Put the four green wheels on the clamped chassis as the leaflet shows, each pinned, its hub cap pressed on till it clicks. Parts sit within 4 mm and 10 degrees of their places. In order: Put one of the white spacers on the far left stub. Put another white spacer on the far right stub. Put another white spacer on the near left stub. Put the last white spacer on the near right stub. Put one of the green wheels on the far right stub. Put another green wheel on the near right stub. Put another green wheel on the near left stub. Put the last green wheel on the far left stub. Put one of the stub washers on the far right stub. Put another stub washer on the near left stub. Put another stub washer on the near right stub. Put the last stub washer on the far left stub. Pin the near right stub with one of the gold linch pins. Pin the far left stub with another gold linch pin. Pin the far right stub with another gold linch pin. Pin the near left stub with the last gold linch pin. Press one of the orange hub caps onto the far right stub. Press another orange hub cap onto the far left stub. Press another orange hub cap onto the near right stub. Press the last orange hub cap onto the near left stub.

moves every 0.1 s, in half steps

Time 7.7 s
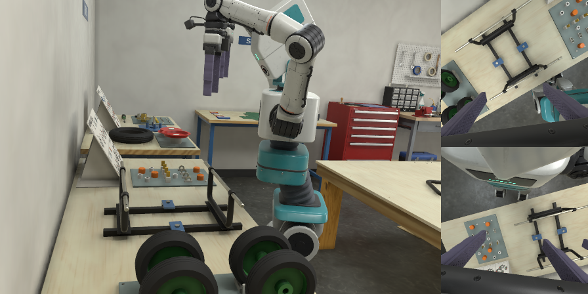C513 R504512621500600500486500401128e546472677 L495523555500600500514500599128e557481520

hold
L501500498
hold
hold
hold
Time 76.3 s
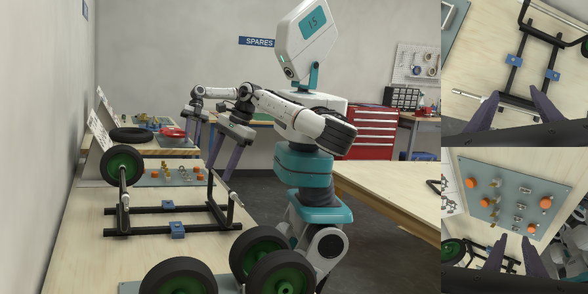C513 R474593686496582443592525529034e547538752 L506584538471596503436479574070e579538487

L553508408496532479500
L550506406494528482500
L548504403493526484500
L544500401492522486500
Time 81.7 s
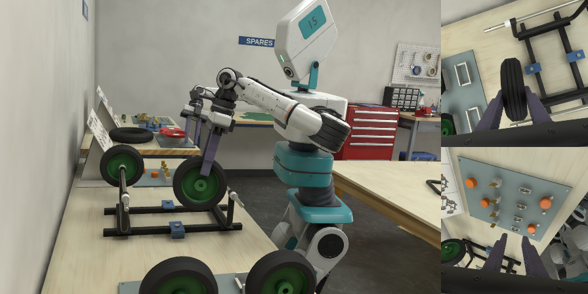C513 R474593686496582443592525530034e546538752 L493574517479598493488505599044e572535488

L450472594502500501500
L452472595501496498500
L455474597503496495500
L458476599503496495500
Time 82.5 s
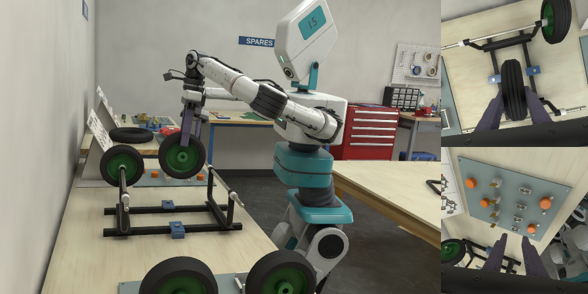C513 R474593686496582443592525530034e546538752 L475565561490599495480503598044e536522513

L473486605503494495500e447480580
L478488606503494495500e452484583
L481490608503496495500e456488588
L485496608502496497500e462492589
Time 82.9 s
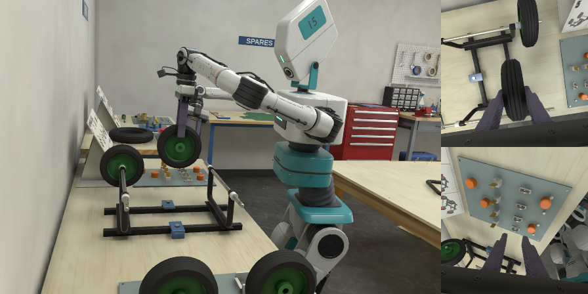C513 R474593686496582443592525530034e546538752 L470563585495600497477502597044e524518532

L492500610502498497500e472490588
L496506610504498498500
L504512608503498499500
L513520606501498498500
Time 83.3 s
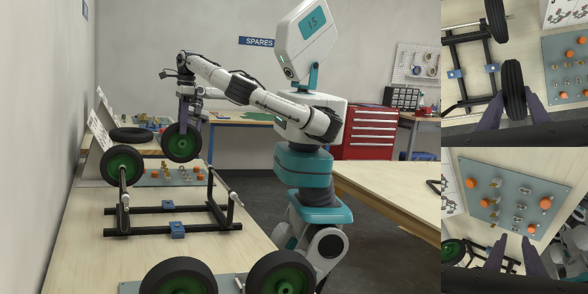C513 R474593686496582443592525530034e546538752 L470566609498600498475501597044e519518552

L522528602501498498500
L531538596501498498500e495512558
L541546586e496516545
L550554572501500498500e496520530
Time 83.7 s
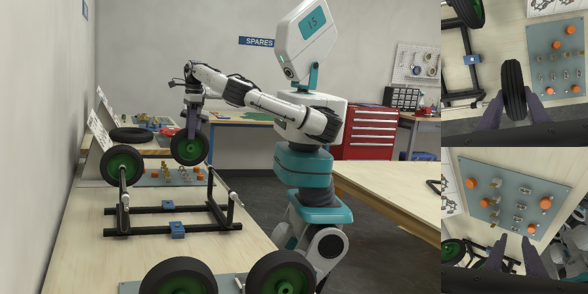C513 R474593686496582443592525530034e546538752 L478576630499600499474501596044e517521566

L556562558502500497500
L555556536
L547544512
L531526491501498498500
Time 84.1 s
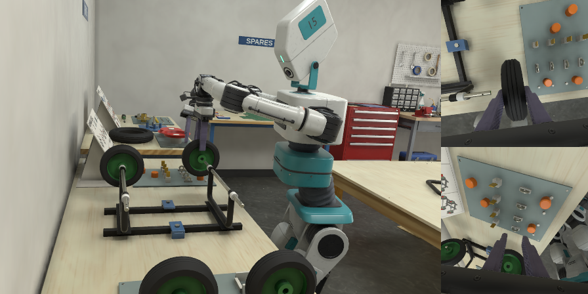C513 R474593686496582443592525530034e546538752 L489587636500600499473501596044e515526567

L519510476501498498500
L510500476
hold
hold
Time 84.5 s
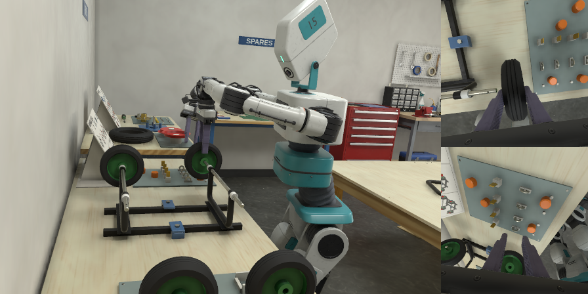C513 R474593686496582443592525530034e546538752 L491588632500600500473500596044e515527561

hold
L499494486
L499490474
L502490473
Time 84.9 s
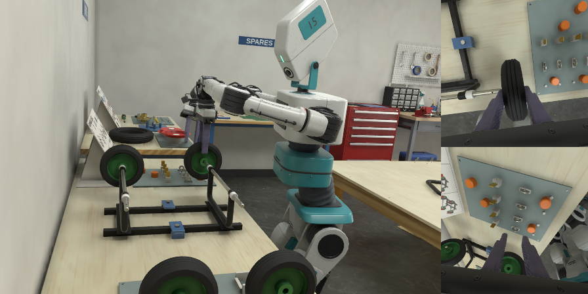C513 R474593686496582443592525530034e547538752 L490587629500600500473500596044e515527559

L505494477
L505496480
L504496482
L505498484
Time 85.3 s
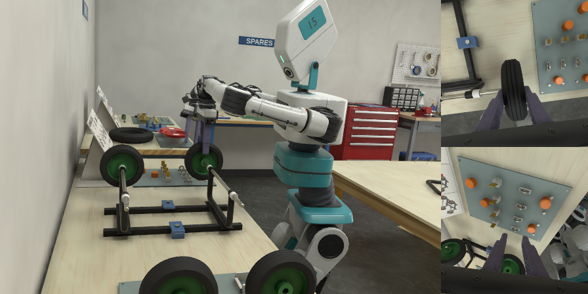C513 R474593686496582443592525529034e547538752 L492587625500600500473500596044e516527554

L505498484
L503498490
L499498497
hold
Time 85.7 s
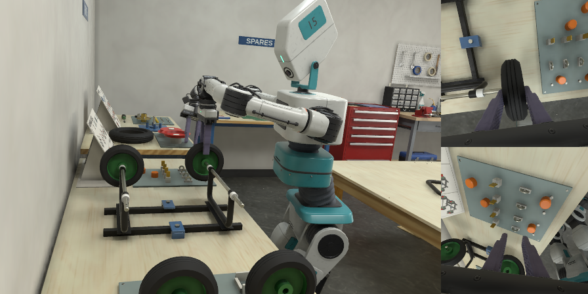C513 R474593686496582443592525530034e547538752 L492587623501600500473501596044e516527552

hold
L505498484e505492480
L509498466
L514498450
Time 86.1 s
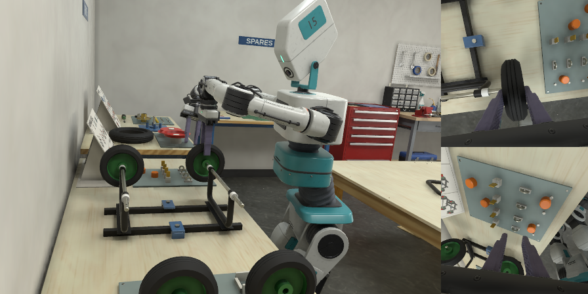C513 R474593686496582443592525530034e547538752 L493587620500600500473500596044e517526548

L514498446
L511498455
L508500467
L505500477
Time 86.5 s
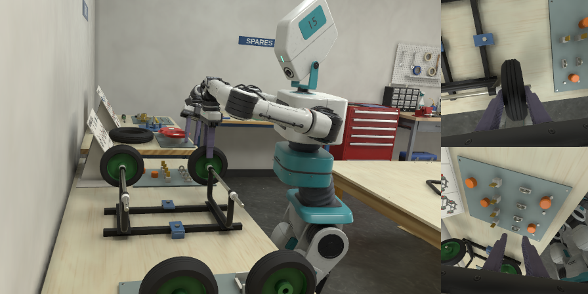C513 R474593686496582443592525529034e547538752 L496587609500600500473500596044e519527539

L504500482
L503500488
hold
hold
L500502496497500501526
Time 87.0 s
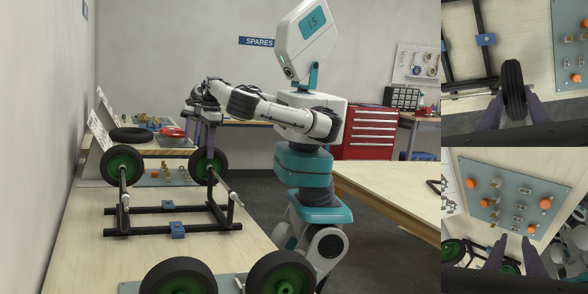C513 R474593686496582443592525529034e547538752 L496587608500600501473499596044e520527536

hold
hold
hold
hold
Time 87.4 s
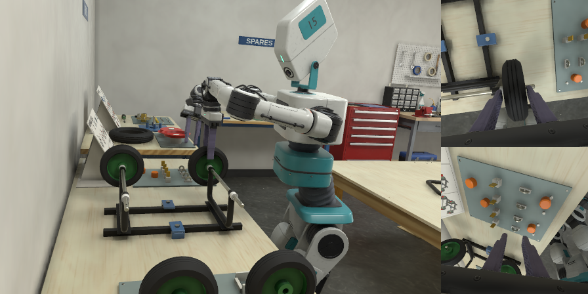C513 R474593686496582443592525530034e546538752 L496587607500600500472500596065e520527536

hold
L501488503
L499470502
L500456500
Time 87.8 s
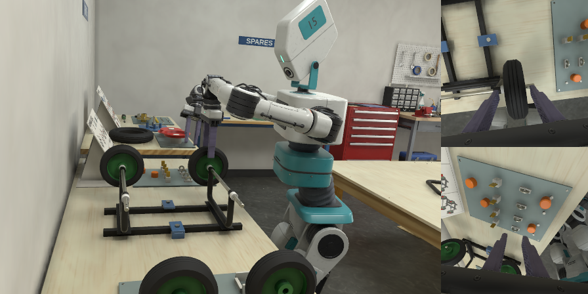C513 R474593686496582443592525530034e546538752 L496585607500600500473500596070e520526537

L503448499
L502444492e511468497
L507448476
L511454451499500502500
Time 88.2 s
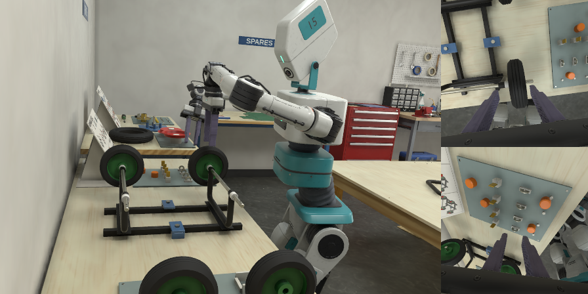C513 R474593686496582443592525530034e547538752 L497572605500600500473500596070e522520536

L514458424501498503500
L513470405501498503500e552478419
L511488394500498504500e561484415
L509502393e560508417
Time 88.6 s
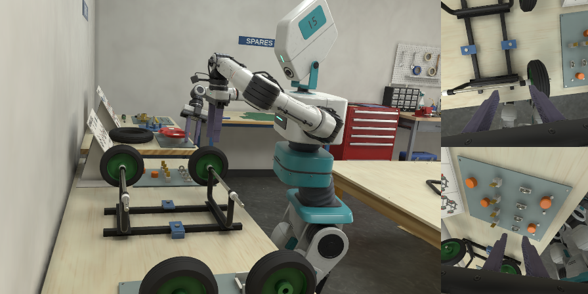C513 R474593686496582443592525530034e546538752 L500566586496600500471499596070e533517519

L509512393498498503500
L509518393499498506500
L511522394499498506500
L512522395498496508500
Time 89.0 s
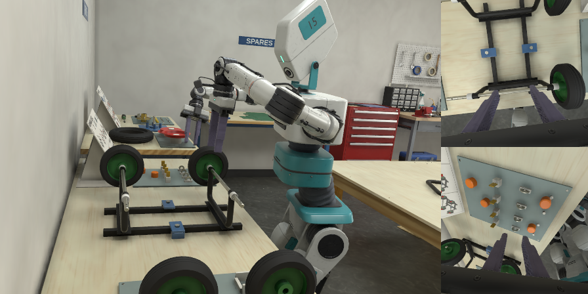C513 R474593686496582443592525529034e547538752 L502570562492600500470497595070e547524502

L514524396499496509500
L515522394498496511500
L518522394497496512500
L519520397499494513500
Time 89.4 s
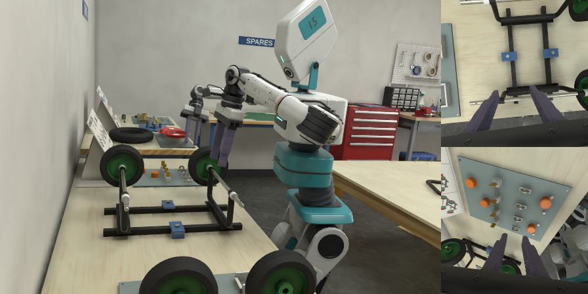C513 R474593686496582443592525530034e547538752 L505575538483599499468495595070e568533490

L520518398499494513500
L521518396499494513500
L524516395497494512500
L527514395498496511500
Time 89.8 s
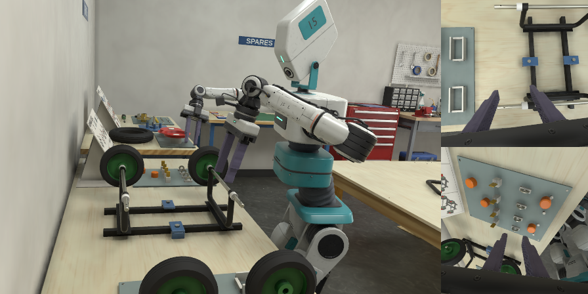C513 R474593686496582443592525530034e547538752 L510579515473596498464492593070e591541485

L529514396499496509500
L532512398
L535510397498500499500e548520510
L536510398498502492500
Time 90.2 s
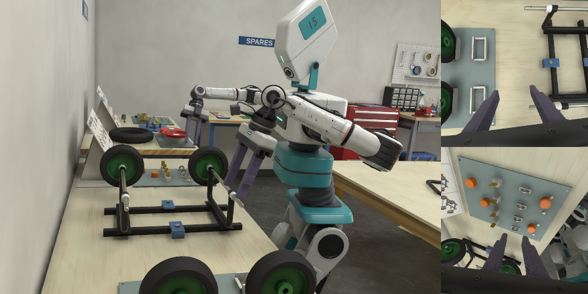C513 R474593686496582443592525529034e547538752 L517581492470595498463490593070e606546487

L538510399498504487500
L543508399499506483500
L545504399498506480500
L545502399498506480500
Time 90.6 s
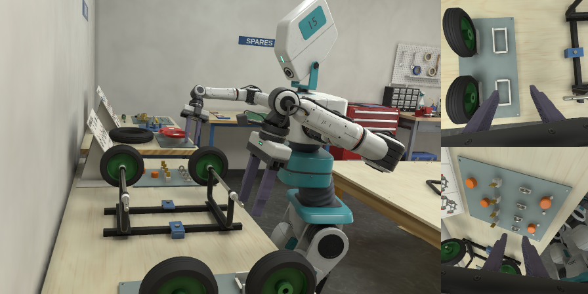C513 R474593686496582443592525529034e547538752 L526583470481598499467494594070e606545487

L545502399498508480500
L546500402498508480500
L545498403497506482500
L540498415497504486500
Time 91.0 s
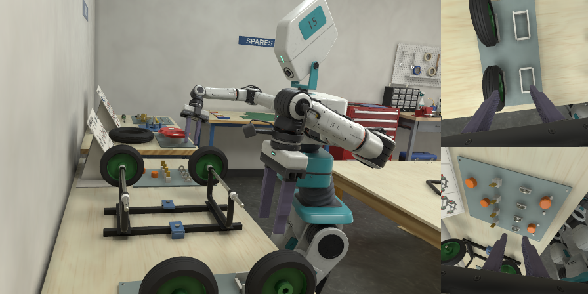C513 R474593686496582443592525529034e547538752 L536583448495600500471498596070e599543486

L534498432497502489500
L524504454498502492500
L511512474
L502512489
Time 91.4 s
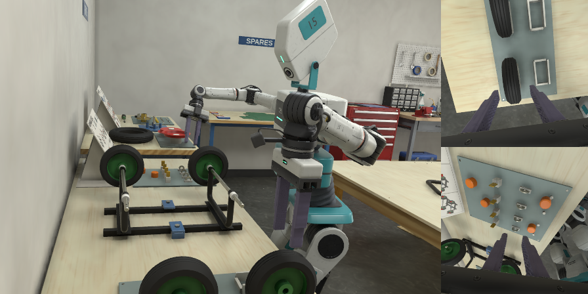C513 R474593686496582443592525529034e547538752 L542584437500600501473499596070e594542485

L499506497
hold
hold
hold
